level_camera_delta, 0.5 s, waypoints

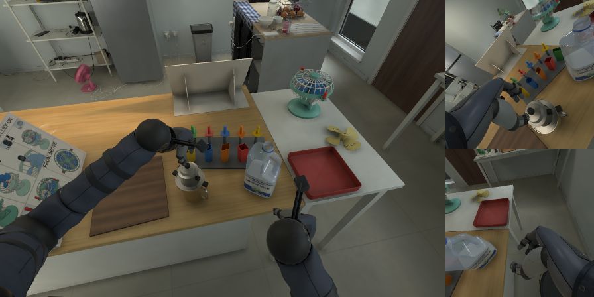R 168 554 266, -24 73 64, 94 35 -4, 18, tips 15 24 124, 15 70 126, 6 44 74, -10 40 66, -21 39 59. L -114 519 438, -2 100 4, -22 3 -97, 34, tips 15 -23 125, 24 -71 125, 6 -71 125, -10 -41 66, -21 -39 60. Base. Head 10 48. Camera 1622, 0 74 67, 100 0 0

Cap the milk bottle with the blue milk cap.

R500500500500500500499t500500500i500500500m500500500r500500500l500500499 L499495497500500500502t500503500i500498500m500498500r500500500l500500500 B500500500 E500500
